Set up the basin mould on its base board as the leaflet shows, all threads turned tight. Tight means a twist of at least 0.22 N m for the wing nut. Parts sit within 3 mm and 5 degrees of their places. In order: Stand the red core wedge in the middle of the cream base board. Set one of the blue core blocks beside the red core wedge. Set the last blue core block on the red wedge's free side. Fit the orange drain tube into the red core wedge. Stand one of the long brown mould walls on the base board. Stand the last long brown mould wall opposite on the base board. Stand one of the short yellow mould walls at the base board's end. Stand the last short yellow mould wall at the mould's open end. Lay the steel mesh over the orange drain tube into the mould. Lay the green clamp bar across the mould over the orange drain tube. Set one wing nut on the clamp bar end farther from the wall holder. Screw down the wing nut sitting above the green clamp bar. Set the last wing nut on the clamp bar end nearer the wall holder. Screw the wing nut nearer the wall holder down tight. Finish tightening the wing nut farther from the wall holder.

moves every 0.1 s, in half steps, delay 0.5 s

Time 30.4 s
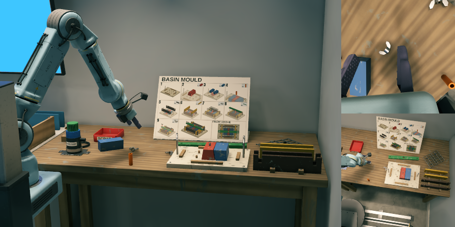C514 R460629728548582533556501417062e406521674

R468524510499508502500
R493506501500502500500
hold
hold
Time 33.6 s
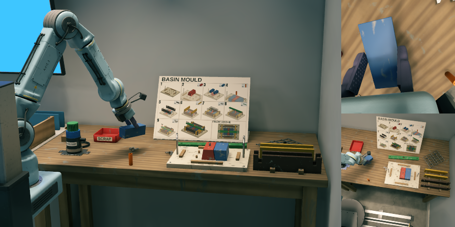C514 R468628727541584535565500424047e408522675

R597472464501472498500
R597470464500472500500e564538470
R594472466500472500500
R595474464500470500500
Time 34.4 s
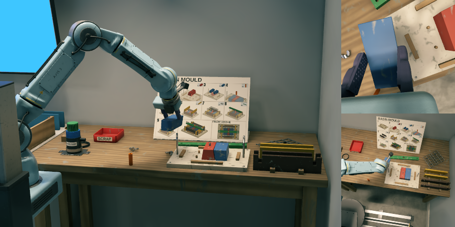C514 R510615712523584550591500459047e431533663

R518580492
R505580498
R500578500
R500546500
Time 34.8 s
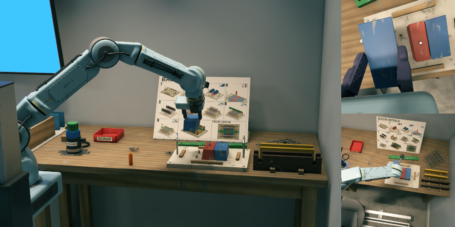C514 R528618705513584553597500477047e447549659

R498516499
hold
hold
R500504500499500502500
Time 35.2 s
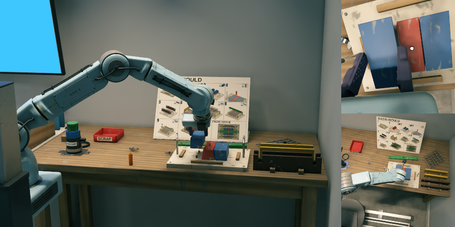C514 R531635704512583554598500479047e453558658

R502510501
R502512501
R500510500
R500510500
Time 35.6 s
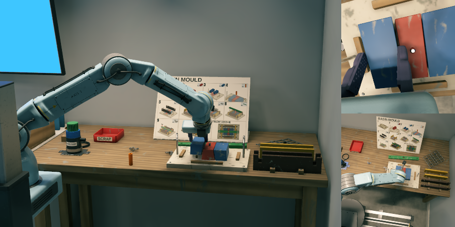C514 R531637704512583554598500479047e454559658

R500510500
hold
hold
R500504500498500499510
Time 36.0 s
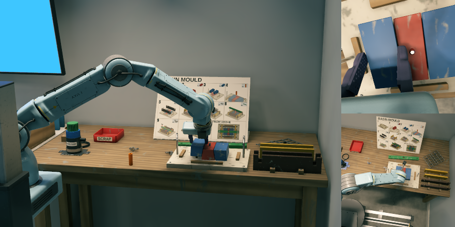C514 R531640704511584554598500479047e454560659

hold
R500490500
R500466500
R497442501502500501500
R492430499502500501492
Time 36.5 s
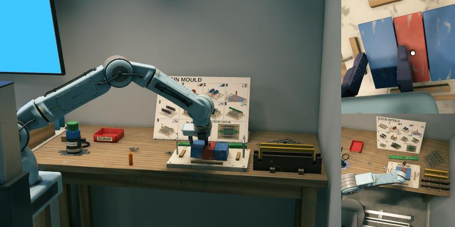C514 R531641704512584554598500479047e455561659

R470442494502500501500
R438466487504500500500e459432472
R414494482505498498500e455430462
R404510480505498498500e456436460
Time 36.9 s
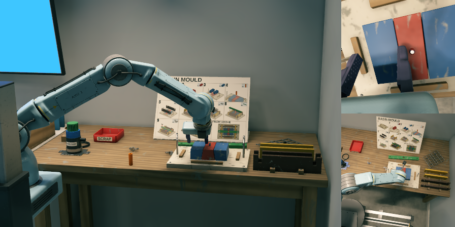C514 R531636704512584553598500479057e453558659

R402518481506498500511
R403520479506498500500
R401518478506498500500
R404518480506498500500
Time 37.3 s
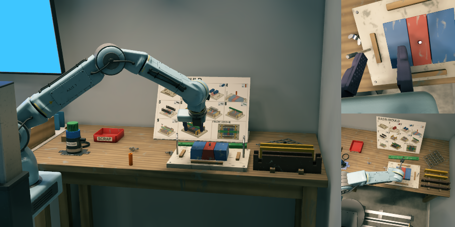C514 R522626702512582555598500479049e444544654

R403520479506498500500
R403520479507498499500
R404518480e479484441
R403520479504498500500e482490438
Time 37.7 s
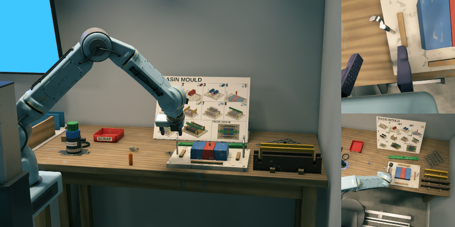C514 R501629698512580559598500480060e436534645

R426514485504498500500e488496456
R462508493e495498481
R492502499502500501500
hold
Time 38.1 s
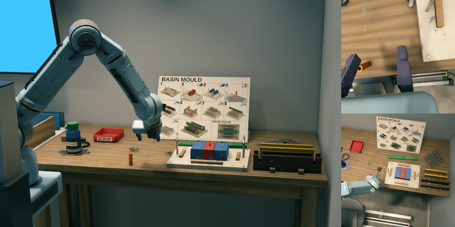C514 R479634693512577563598500481060e430529633

hold
R485520515500500500465
R470542526e532526502
R473550519e534528518
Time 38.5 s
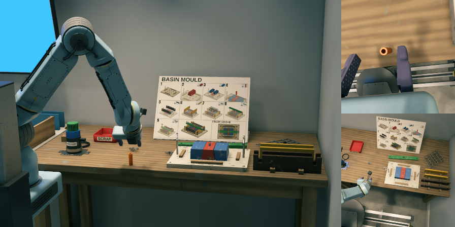C514 R467636690512575565598500482060e429528628

R487544505e529524523
R496536500
R497530501
R497518501
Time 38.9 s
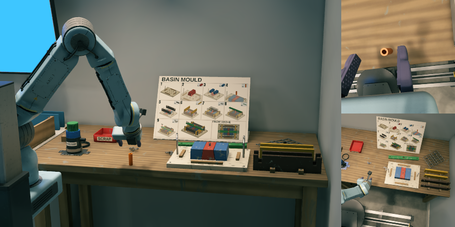C514 R465639692512575565598500482057e432531627

hold
R500500500
hold
hold
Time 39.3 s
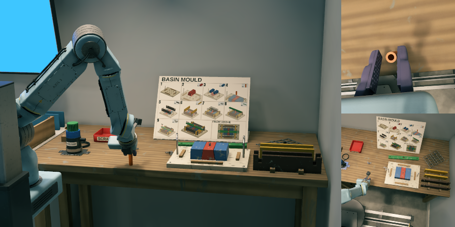C514 R462648694512575565598500482025e438536632

hold
R500500500500500500475
hold
hold
hold
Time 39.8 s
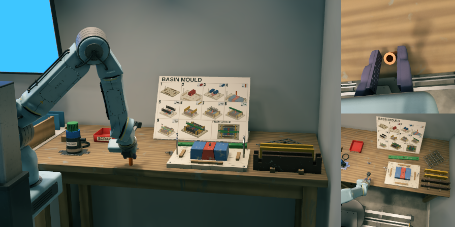C514 R462650694512575565598500482025e439537632

hold
hold
R504486502
R510456502500502500500
R530440501500508500500
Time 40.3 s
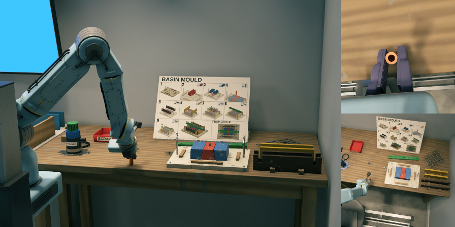C514 R462650694512575565598500482014e439537632

R560450506500514500500
R589464509500520500500e496496505
R599474511500522500500e508506516
R604480511500524500500
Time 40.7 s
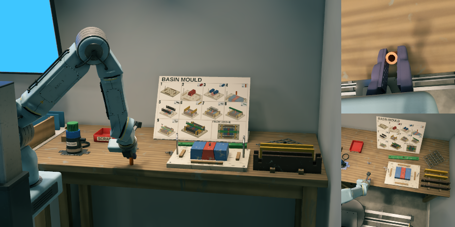C514 R462647694512575565598500482013e436534631

R601482512500524500500
R604482511500524500500
R602482510500524500500
R604482511501524498500
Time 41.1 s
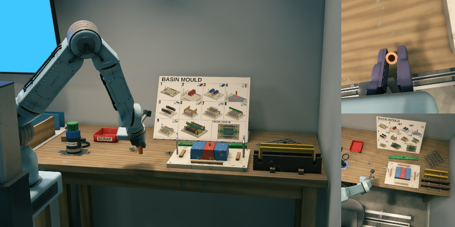C514 R477637696519575563596500470013e434532632

R604484511501524498500
R603484508500524500500
R602484510500524500500
R598490510500524500500
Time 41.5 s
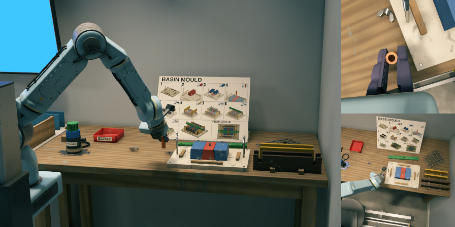C514 R499633698529575559589501455013e437534642

R591502510500522500500
R567508506501516498500
R532506502501508498500
hold
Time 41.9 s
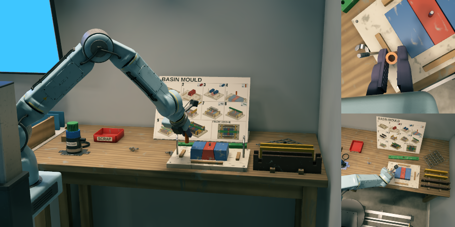C514 R521630700539575553580501440013e441541655

R500500500
hold
R500506500501500498500
R502512501505500493500
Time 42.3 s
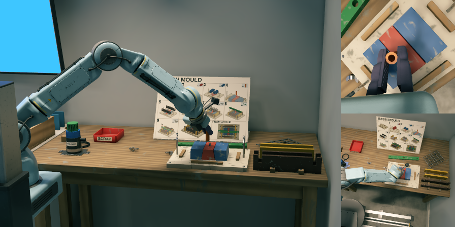C514 R538630702546575547571501429013e446549663

R502518501508500492500
R498518499504500495500
R498520499
R500528500
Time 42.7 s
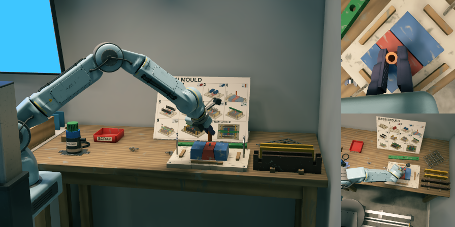C514 R538630702547575547570500429013e446549663

R500532500
R499534502
hold
hold
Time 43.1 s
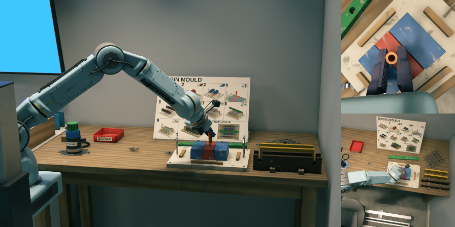C514 R539632702551571550570500429013e448550658

R500510500499500502500
R500492500500500500500e496494494
R500488500e495492496
R500488500
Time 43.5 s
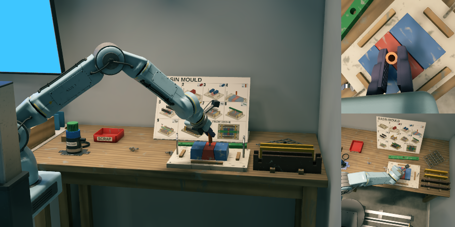C514 R538631702551570550570500429013e448550657

hold
hold
R500506500499500502500
R500516500
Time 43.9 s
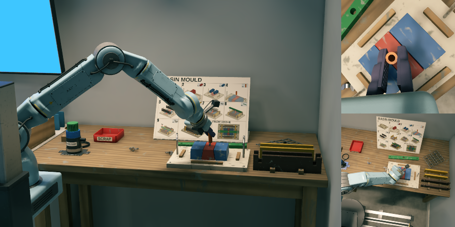C514 R538630702551570550570500429013e447549656

R500520500499500502500
R500518500
R500524500
R500530500
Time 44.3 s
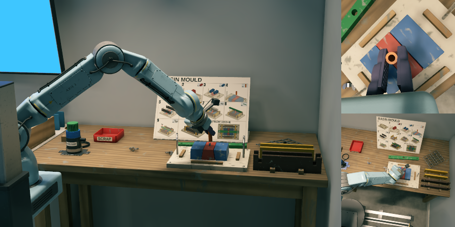C514 R538630702551570550570500429013e448549657

R500532500
hold
hold
R500510500497500501500
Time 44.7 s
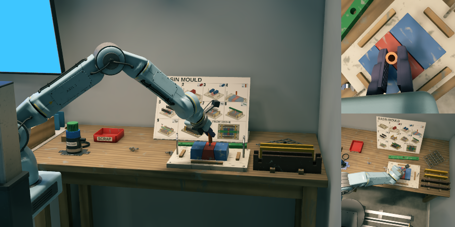C514 R538631702551570550570500429013e448550656

R502490501500500500500
R502486501
hold
hold
hold
